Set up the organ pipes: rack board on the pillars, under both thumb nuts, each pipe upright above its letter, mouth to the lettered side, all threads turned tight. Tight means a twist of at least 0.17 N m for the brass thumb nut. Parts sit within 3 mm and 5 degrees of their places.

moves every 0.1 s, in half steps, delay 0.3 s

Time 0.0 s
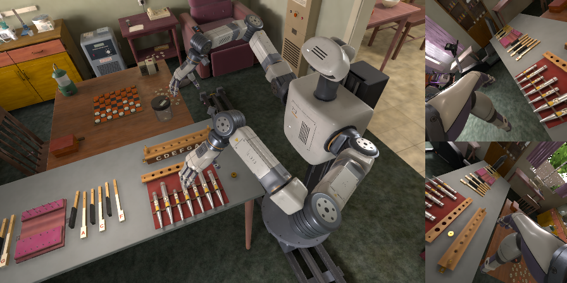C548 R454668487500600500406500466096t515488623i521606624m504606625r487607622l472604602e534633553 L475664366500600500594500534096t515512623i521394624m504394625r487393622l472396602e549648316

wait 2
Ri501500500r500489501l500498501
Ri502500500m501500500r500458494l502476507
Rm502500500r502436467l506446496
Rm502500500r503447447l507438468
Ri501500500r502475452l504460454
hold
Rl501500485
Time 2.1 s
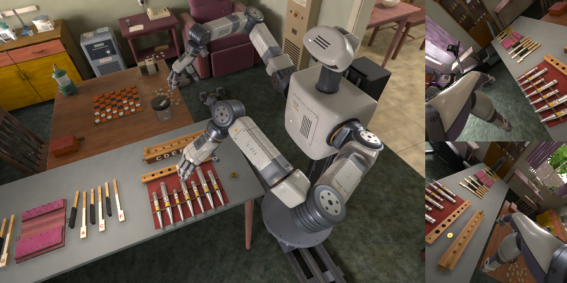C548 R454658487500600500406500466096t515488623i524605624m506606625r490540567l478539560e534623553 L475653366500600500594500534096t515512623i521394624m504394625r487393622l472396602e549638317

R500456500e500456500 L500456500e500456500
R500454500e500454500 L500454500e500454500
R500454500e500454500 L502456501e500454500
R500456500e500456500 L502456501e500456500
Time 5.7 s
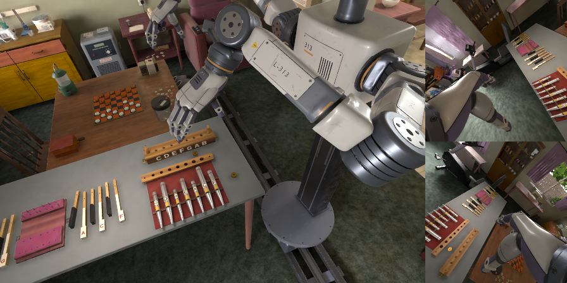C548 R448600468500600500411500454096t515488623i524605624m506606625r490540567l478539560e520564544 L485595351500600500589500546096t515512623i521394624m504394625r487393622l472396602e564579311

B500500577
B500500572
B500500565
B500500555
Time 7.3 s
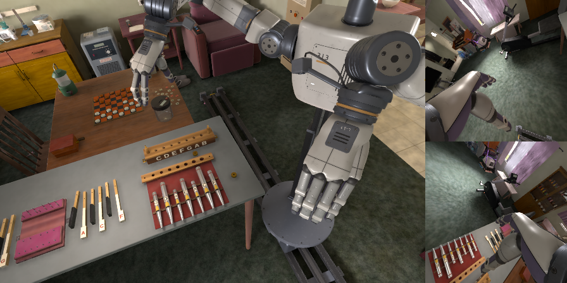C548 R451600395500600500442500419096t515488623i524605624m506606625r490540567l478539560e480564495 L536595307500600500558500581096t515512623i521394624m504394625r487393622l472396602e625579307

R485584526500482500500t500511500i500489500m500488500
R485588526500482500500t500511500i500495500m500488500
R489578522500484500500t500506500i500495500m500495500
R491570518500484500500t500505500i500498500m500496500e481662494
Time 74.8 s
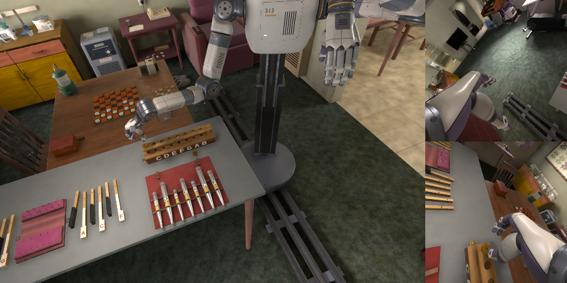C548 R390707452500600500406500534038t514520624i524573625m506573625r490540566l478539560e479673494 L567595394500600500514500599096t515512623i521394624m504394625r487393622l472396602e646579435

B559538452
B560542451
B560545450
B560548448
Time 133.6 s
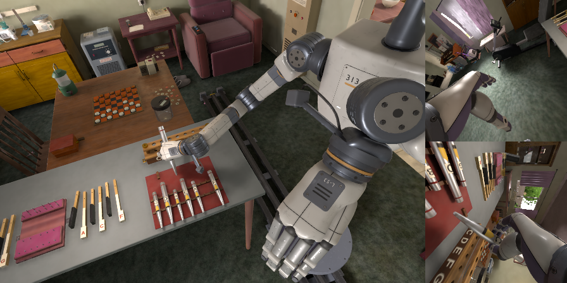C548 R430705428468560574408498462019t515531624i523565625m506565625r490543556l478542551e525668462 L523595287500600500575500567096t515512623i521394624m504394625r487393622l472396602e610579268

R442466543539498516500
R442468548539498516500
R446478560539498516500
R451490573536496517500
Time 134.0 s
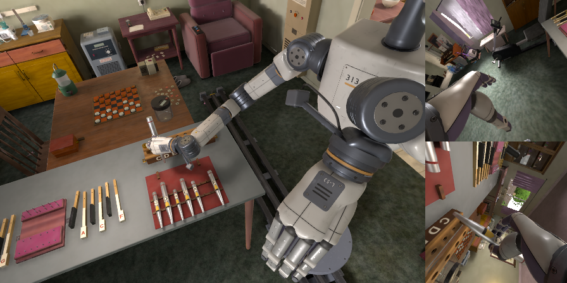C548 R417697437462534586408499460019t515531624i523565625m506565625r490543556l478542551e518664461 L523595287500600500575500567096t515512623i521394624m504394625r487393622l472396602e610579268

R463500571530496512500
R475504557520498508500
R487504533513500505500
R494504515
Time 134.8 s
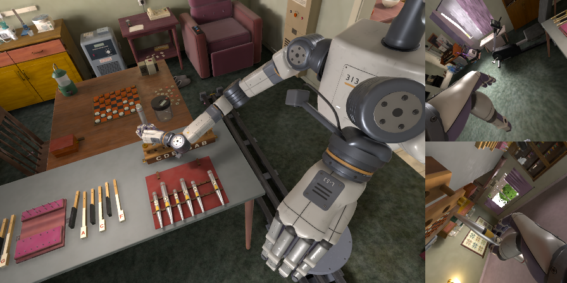C548 R404693456458497591409500458019t515531624i523565625m506565625r490543556l478542551e512659460 L523595287500600500575500567096t515512623i521394624m504394625r487393622l472396602e610579268

R502512501498500499500
R502528501497500497500
R501550498
R498560499
R499558497
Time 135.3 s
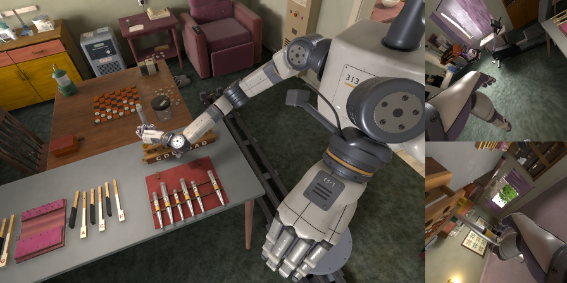C548 R404693456458498591409500458019t515531624i523565625m506565625r490543556l478542551e512659460 L523595287500600500575500567096t515512623i521394624m504394625r487393622l472396602e610579268

R500544500
R500532500
R502522501
R502512501
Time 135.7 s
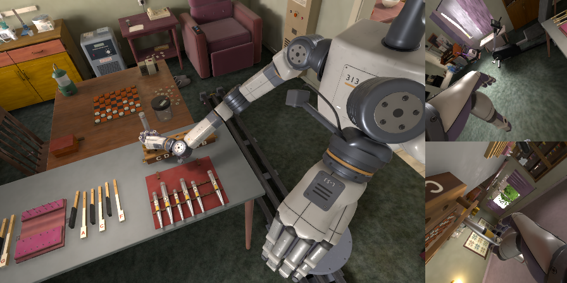C548 R404704456458499591409501458019t515531624i523565625m506565625r490543556l478542551e511662453 L523595287500600500575500567096t515512623i521394624m504394625r487393622l472396602e610579268

R500504500
hold
hold
hold
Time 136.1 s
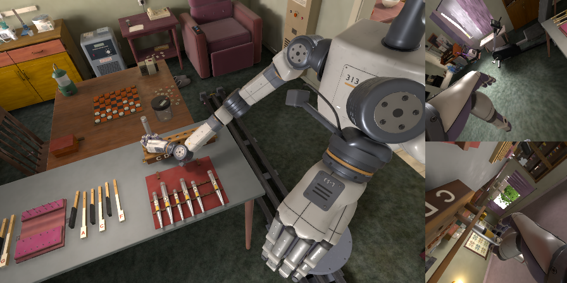C548 R404709456458499591409501458019t515531624i523565625m506565625r490543556l478542551e511663449 L523595287500600500575500567096t515512623i521394624m504394625r487393622l472396602e610579268

Rt501521492r500501500
hold
R500500500
hold
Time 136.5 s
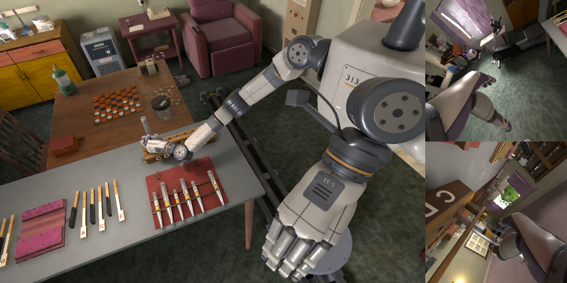C548 R404709456458499591409501458019t515531624i523565625m506565625r490543556l478542551e511663449 L523595287500600500575500567096t515512623i521394624m504394625r487393622l472396602e610579268

Rt501520493i499489497
R500500500500502500500t500510497i500495498m500495498
R500502500t500499500i500501500m500501500
Rt500498500i500503500m500502500
Rt500497500i499504500m500503500
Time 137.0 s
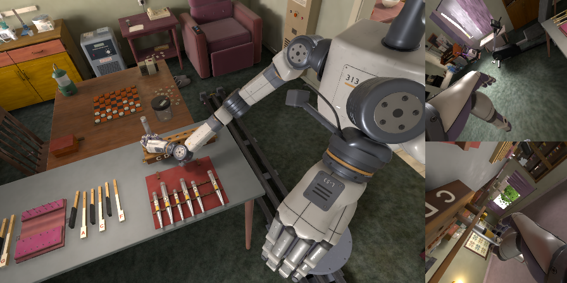C548 R404709456458499591409501458019t515531624i523565625m506565625r490543556l478542551e511663449 L523595287500600500575500567096t515512623i521394624m504394625r487393622l472396602e610579268

hold
Ri500501500
Rt500498500m500501500r500498503l500499503
Rr500499503
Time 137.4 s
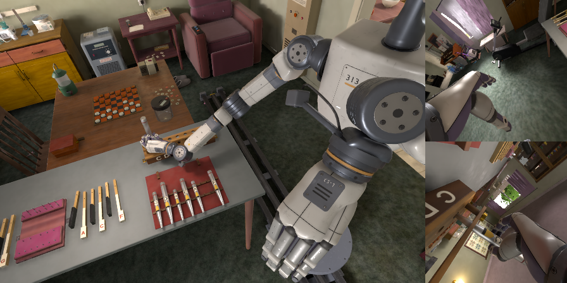C548 R404710456459499591409501459024t515528624i523567625m506567625r490543556l478542551e510663448 L523595287500600500575500567096t515512623i521394624m504394625r487393622l472396602e610579268

R503500493r500498507l501498506
R508500480r500500504l500499503
R519502458496500499500r500499503
R528504436491498496500r500500502l500500502
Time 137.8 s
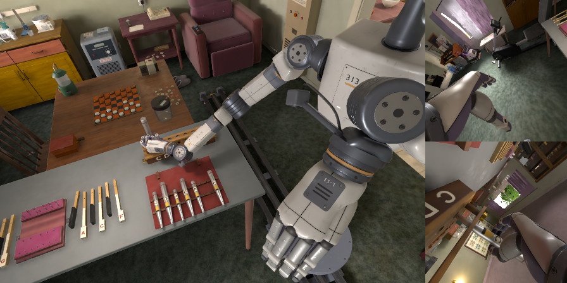C548 R404710456459499591409501459028t515526624i523568625m506568625r490542558l478541553e510663448 L523595287500600500575500567096t515512623i521394624m504394625r487393622l472396602e610579268

R529506428481498494500
R524510434471498493500t500498500i501502500m500502500r500500502
R520512445464498492500r500500502l501500502
R516514450463498491500
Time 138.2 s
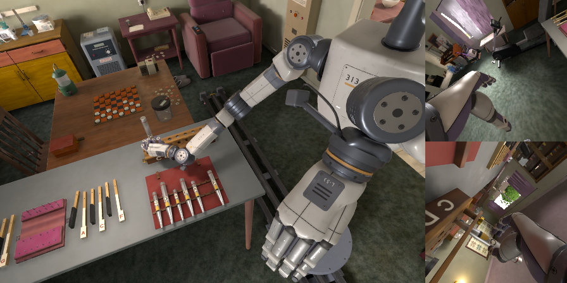C548 R407710449459502591409501459028t515525624i523568625m506569625r490541563l478540556e512665448 L523595287500600500575500567096t515512623i521394624m504394625r487393622l472396602e610579268

R516514450463498490500r500499501e510504508
R516512450463498490500r500499501
R518512451463496491500
R518514451461496491500t500500501
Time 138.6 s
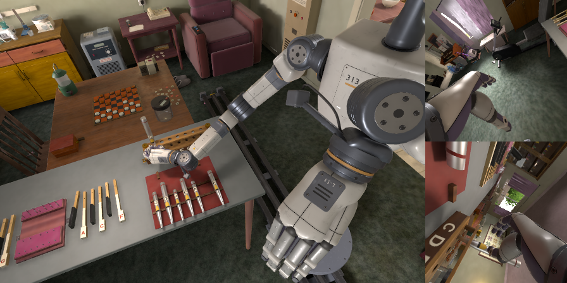C548 R412713436458525587410496458032t515524624i524570625m506570625r490541565l479540559e516667448 L523595287500600500575500567096t515512623i521394624m504394625r487393622l472396602e610579268

R518514451461498491500
R516514450461498489500
R516516450461498489500
R515516452463496490500
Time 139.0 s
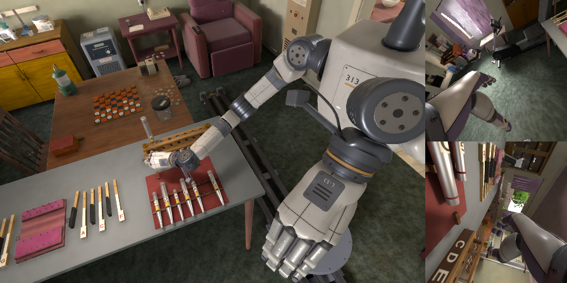C548 R415716427458546578410492457032t515524624i524570625m506570625r490540566l479540559e518668450 L523595287500600500575500567096t515512623i521394624m504394625r487393622l472396602e610579268

R517516453463496491500
R517516453461498491500
R517514453461498491500
R516516455461498489500
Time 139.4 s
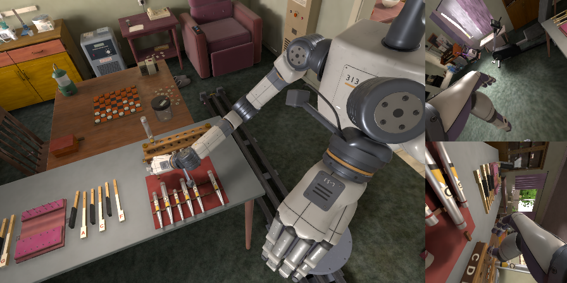C548 R418720417462568562410487459032t515524625i524570625m506570625r490540566l479540559e520670449 L523595287500600500575500567096t515512623i521394624m504394625r487393622l472396602e610579268

R516516455463496490500
R515516452461496491500
R515518452461496491500
R514520454463498491500
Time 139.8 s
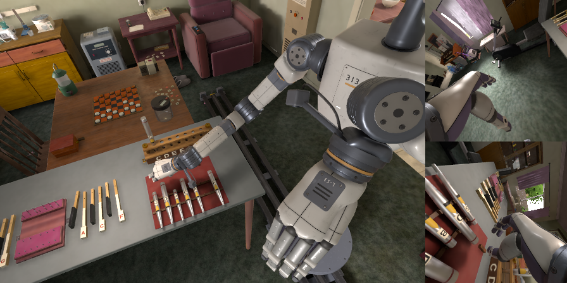C548 R422724405466586539410482461032t515524625i524570625m506570625r490540566l479540559e523672449 L523595287500600500575500567096t515512623i521394624m504394625r487393622l472396602e610579268

R515520457463498490500
R515518458465498490500
R511512468471498493500
R508510475480498496500
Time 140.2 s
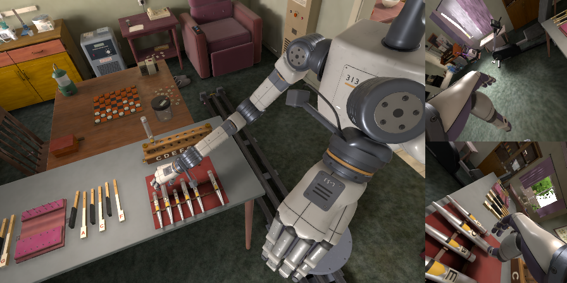C548 R425728395471595514409477465032t515524625i524570625m506570625r490540566l479540559e525673448 L523595287500600500575500567096t515512623i521394624m504394625r487393622l472396602e610579268

R505504487488500497500
R502502494
hold
hold
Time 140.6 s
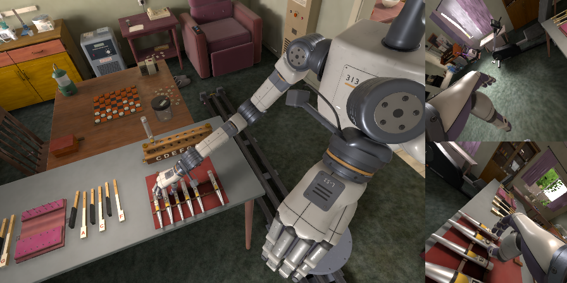C548 R427731387476597494408475468032t515524625i524570625m506570625r490540566l479540559e525674447 L523595287500600500575500567096t515512623i521394624m504394625r487393622l472396602e610579268

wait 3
R498510499500498500500
R496522499
R492538499
R488544497500498500500
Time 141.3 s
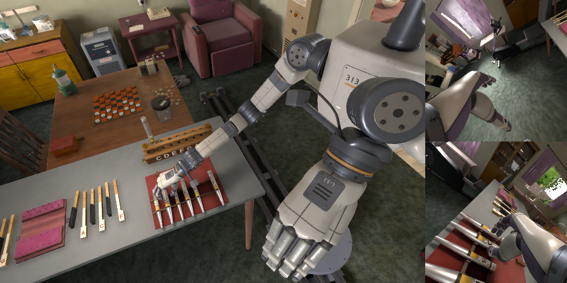C548 R428731386477597492408475469032t515524625i524570625m506570625r490540566l479540559e526674447 L523595287500600500575500567096t515512623i521394624m504394625r487393622l472396602e610579268

R488540497
R494530498t500506500i500495500m500495500
R496516499i500490500
R500508500t500506500i500495500m500495500
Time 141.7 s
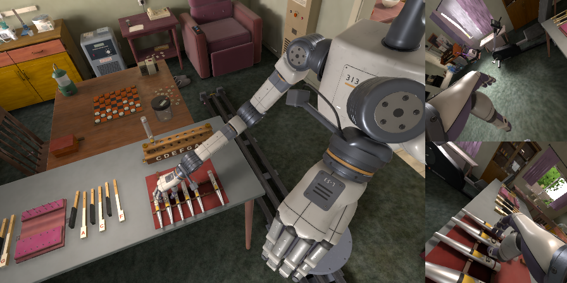C548 R426738386477597492408475468032t515524625i524570625m506570625r490540566l479540559e524674444 L523595287500600500575500567096t515512623i521394624m504394625r487393622l472396602e610579268

Rt500505500i499495500m500495500
Rt500501499i499500500m500495500
Rt501506498i499496499m500498499
R500500500503500499500t502515495i499491497m500495497r500500498l500500498
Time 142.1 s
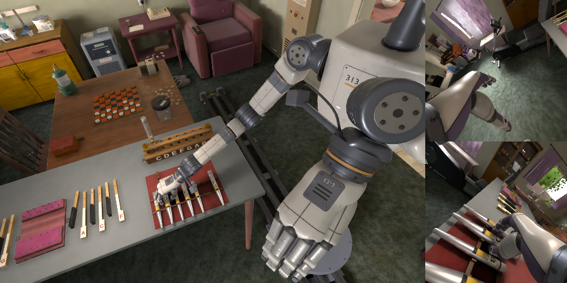C548 R425742386477597492409475468022t515528625i524564626m506566625r490540566l479540559e523673441 L523595287500600500575500567096t515512623i521394624m504394625r487393622l472396602e610579268

Rt503524492i498488496m500492496r500500497
R498498499500500500500t503525492i498487496m499490496l501500497
Rr500500497
Rt502523492r500500497l501500498
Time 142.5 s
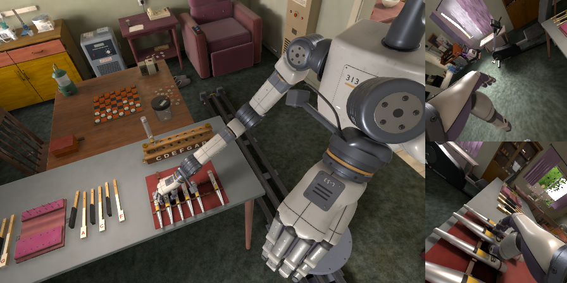C548 R425742386477597492409476468019t515529624i524563625m506564625r490540566l479540559e523674441 L523595287500600500575500567096t515512623i521394624m504394625r487393622l472396602e610579268

Rm500490496l500500498
R500492500r500500497l500500498
R500478500
R499458508506500502500r500501497l500501498e499494530
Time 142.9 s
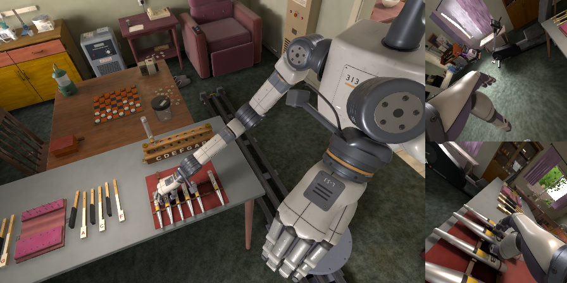C548 R425742386477597492409476468018t515531624i523563625m506564625r490540562l479540556e523673441 L523595287500600500575500567096t515512623i521394624m504394625r487393622l472396602e610579268

R499438523515498506500e501492541
R500434539525498512500e504492545
R497440551533498515500r499501498l500501498e506492539
R495454554536496517500
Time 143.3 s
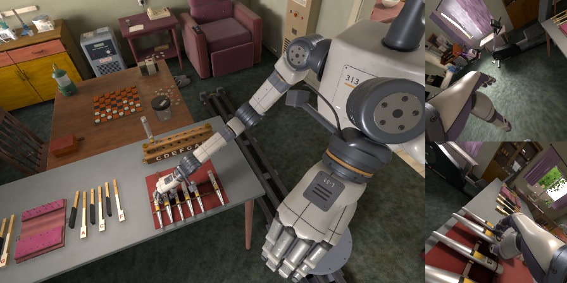C548 R425738386477597493409476467017t514531624i523563625m506564625r491540559l479540554e523673444 L523595287500600500575500567096t515512623i521394624m504394625r487393622l472396602e610579268

R495460556538496518500
R495460556538496518500r500502499
R496460559538498518500
R496458559538496518500
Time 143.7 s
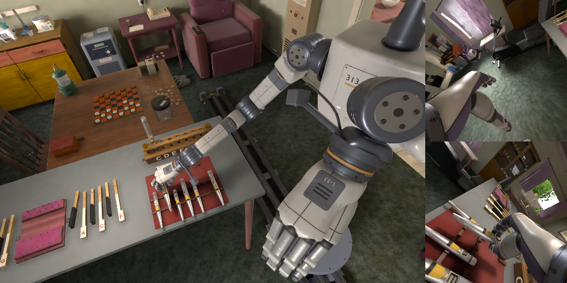C548 R424726396468594512412475461017t514531624i523563625m506564625r490541557l478541551e524671452 L523595287500600500575500567096t515512623i521394624m504394625r487393622l472396602e610579268

R496462559538496518500
R496460559538496518500
R494462558538498518500
R494462558537498519500
